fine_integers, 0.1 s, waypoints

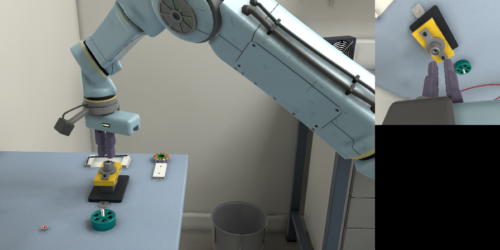R 579 -304 101, 1 0 -100, -93 36 -1, 10. Base. Camera 360 487 502, 6 -92 -40, -100 -6 -1
57911,-30363,10052,-17723,25844,-84,1001,0,0,0

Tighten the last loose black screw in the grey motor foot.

57871,-29223,10078,-22944,21440,14,1000,-43,0,0
